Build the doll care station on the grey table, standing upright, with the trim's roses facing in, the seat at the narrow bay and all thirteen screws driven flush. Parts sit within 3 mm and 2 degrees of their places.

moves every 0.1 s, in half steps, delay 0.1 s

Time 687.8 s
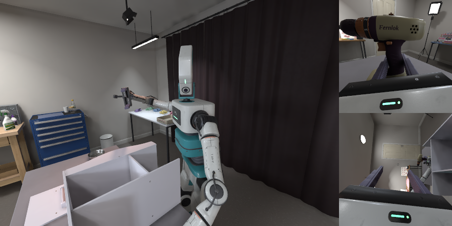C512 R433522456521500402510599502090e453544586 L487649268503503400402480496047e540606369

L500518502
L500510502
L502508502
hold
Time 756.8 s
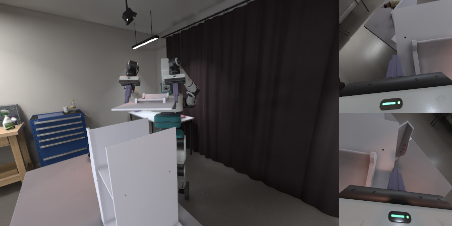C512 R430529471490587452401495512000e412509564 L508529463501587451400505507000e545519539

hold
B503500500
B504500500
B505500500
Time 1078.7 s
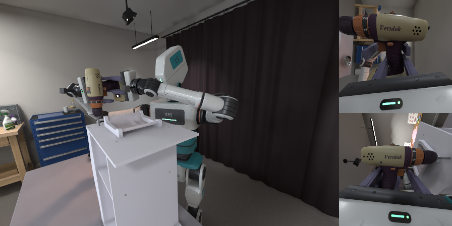C512 R431506412590500456505599510091e377558496 L421500427410493544498402479047e552526388

hold
hold
R498504494502500499500
hold
R499494496 L497500497
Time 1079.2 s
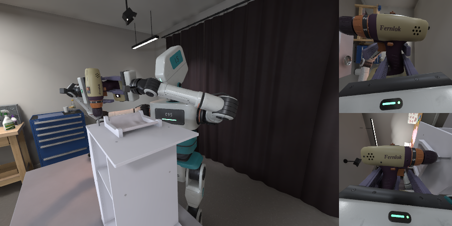C512 R431506412590500456505599510091e377558496 L421500427410493544497402479047e552526388

R499472496500498500500 L497478497502500496500
R503450497497494500500 L499452498500500497500
R506440501496494501500 L504428502497498503500
R507440505497494500500 L507424505
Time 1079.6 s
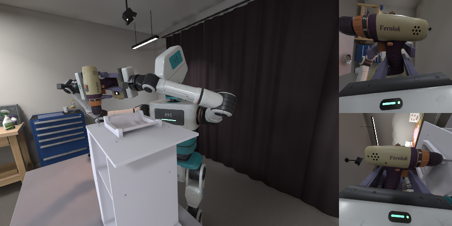C512 R431497411591499459505599509090e378553490 L420493427410495544495402479047e551520391

R505448506497494500500 L505438503
R503464503 L503456500
R503484500500498500500
R503494500 L501490502
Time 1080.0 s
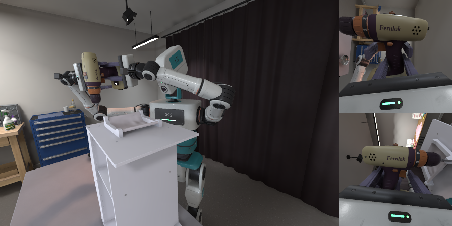C512 R432489412592499462505600508090e380547486 L420484427410495544495402479047e551516393

hold
hold
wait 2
L503496500
hold
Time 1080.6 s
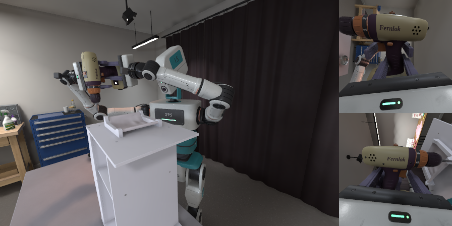C512 R432489411593499462505600508090e380547485 L420484427410495544496402479047e551516393

L503496500
hold
hold
hold
B492500500
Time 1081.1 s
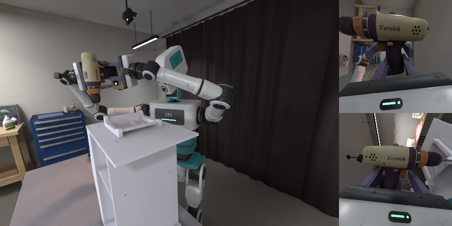C512 R432489411593499462505600508090e380547485 L420484427410495544496402479047e551516393

B477500500
B462500500
B452500500
B450500500
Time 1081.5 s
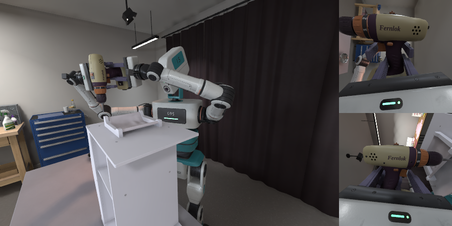C512 R437489421593499462505600508090e384547493 L425485436410495544496402479047e555516401

B455500500
B467500500
B484500500
hold
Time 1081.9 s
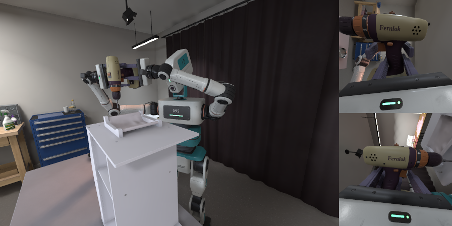C512 R445488439592499462505600508090e393547512 L434484454410495544496402480047e564516420

hold
hold
hold
hold
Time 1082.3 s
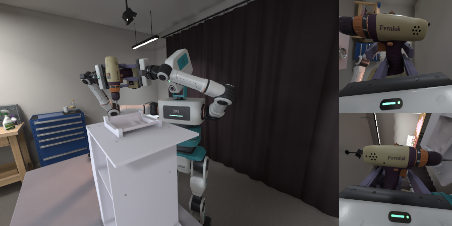C512 R444489437593499462505600508090e393547511 L433485452410495544496402479047e563516419

hold
hold
hold
hold
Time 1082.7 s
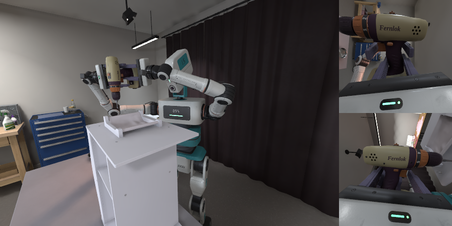C512 R444489437593499462505600508090e393547511 L433485452410495544496402479047e564516419

R529502510 L529498510
R555506517 L555502517
R575510522 L576504521
R581512524 L583504523
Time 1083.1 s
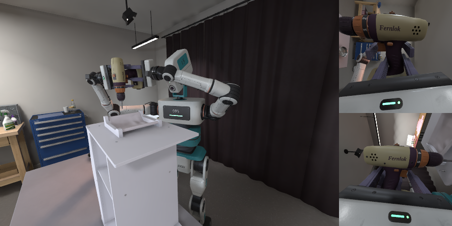C512 R452490439593499462505600508090e392549512 L440486454410494543496402479047e569516419

R580516522501500502500 L580510522
R576516521 L575510522500502503500
R564512518 L562506519
R548510515 L548502515
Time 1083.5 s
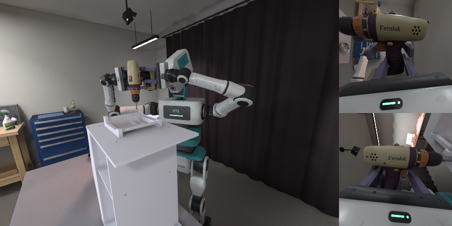C512 R469493444592499462504600509090e391551515 L458489459410493543497402479047e586518419

R526506510 L525500508
L505496503
hold
hold
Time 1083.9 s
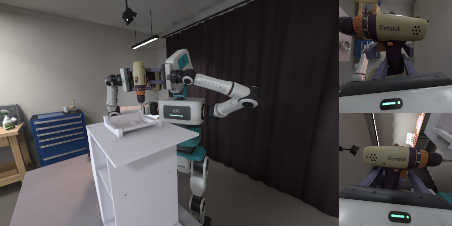C512 R473494445592499462504600509090e391552516 L462490460410494544497402479047e592520419

hold
hold
hold
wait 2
R494504499 L497498500
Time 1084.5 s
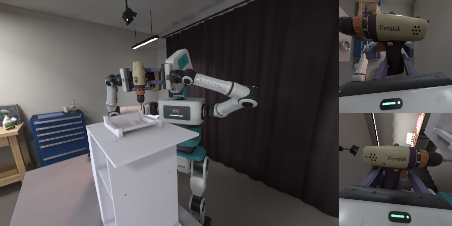C512 R474494445593499462504600509090e391552516 L462490460410494544497402479047e592520419

R490508498501502502500 L492502499
R490510498501504502500 L492504499
R496510501501504502500 L497502500
R501508502 L501500502
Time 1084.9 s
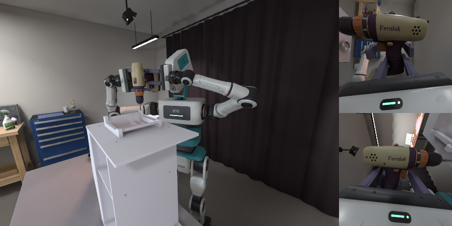C512 R472496445592500460504600509090e390552518 L460491460410494544497402479047e591521418

R501508502502504499500 L504500502
R500508500 L501502502
R501506502 L501500502
hold
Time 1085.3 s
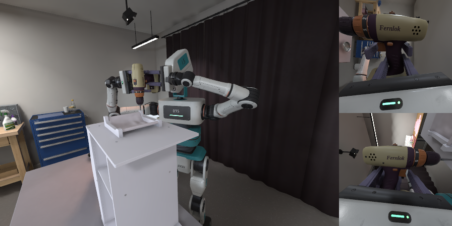C512 R472498445591500459504599510090e390553519 L461493460410493544497402479047e591522418

R503500500
R506498501 L506494501
R508498501 L508494501
R508498501 L510494500
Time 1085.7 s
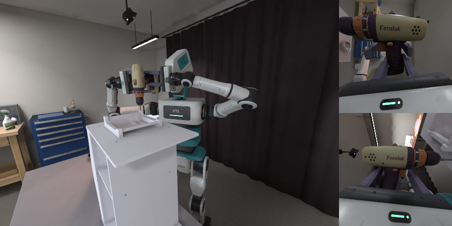C512 R472498445591500459504599510090e390553519 L461493460410493544497402479047e592522418

R508498501 L508494501
L507496502
R504500502 L504496502
R504500502
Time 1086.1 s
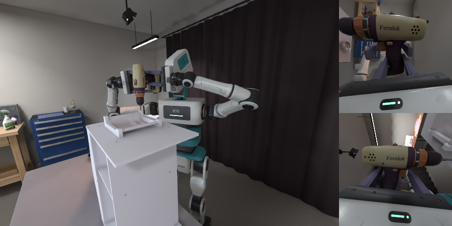C512 R473498444591500459504599510090e390553519 L462493460411493544497402479047e593522418

L503494500
hold
hold
hold
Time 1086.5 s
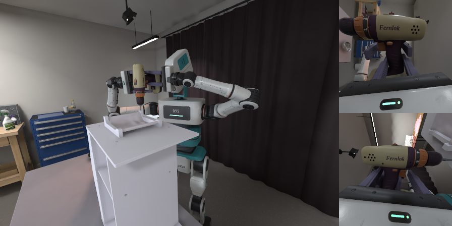C512 R474498444591500459504599510090e390553519 L463493459410493544497402479047e593522418

R503500500
L503496500
R504500499 L506496501
R506498501 L506496501
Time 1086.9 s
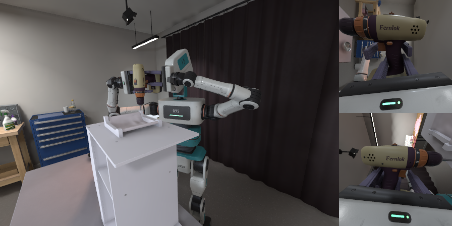C512 R474498444591500459504599510090e390553518 L463493459410493544497402479047e594523418

R506498501 L504496499
hold
hold
hold
